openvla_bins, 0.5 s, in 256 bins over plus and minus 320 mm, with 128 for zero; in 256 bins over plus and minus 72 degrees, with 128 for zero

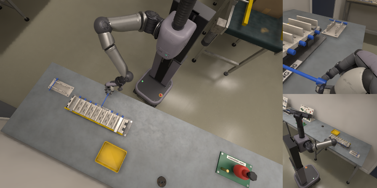R -229 -3 874, -31 78 54, -91 -41 7, 2, tips 13 28 104, 13 48 106, 5 38 53, -8 36 47. Base. Camera 912, 5 -28 -96

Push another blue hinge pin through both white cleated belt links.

126 131 127 128 128 129 0 128 128 128 128 128 128 128 128 128 128 128 128 128 128 128
